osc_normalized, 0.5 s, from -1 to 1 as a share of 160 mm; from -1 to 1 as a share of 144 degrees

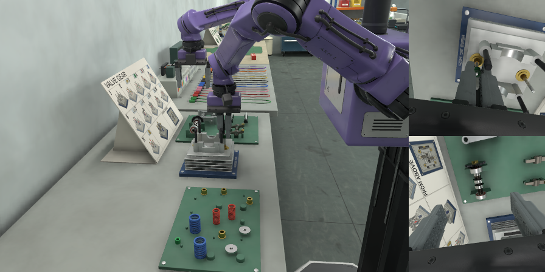R 555 -255 189, 0 0 -100, -100 3 0, 94. L 430 0 103, -1 0 -100, 100 -4 -1, 10. Base. Camera 379 941 496, 11 -91 -39, -99 -11 -3

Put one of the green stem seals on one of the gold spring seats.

[0.000, 0.000, 0.000, 0.000, 0.000, 0.000, -1.00, 0.002, -0.002, -0.103, 0.000, 0.000, 0.000, 0.85, 0.000, 0.000, 0.000]
